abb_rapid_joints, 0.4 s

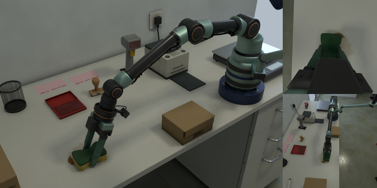R joints -42 75 41 39 -1, 500 453 17, 31 28 -91, 68 -73 0, 48. Camera 221 1130 721, 14 -82 -55, -99 -16 -1
MoveAbsJ [-42.2,74.8,41.4,39.1,-0.6], vmax, fine, tool0;
g_MoveTo 48.3;

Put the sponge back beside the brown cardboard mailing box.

MoveAbsJ [-38.9,75.7,40.2,39.1,-0.3], vmax, fine, tool0;
g_MoveTo 46.4;
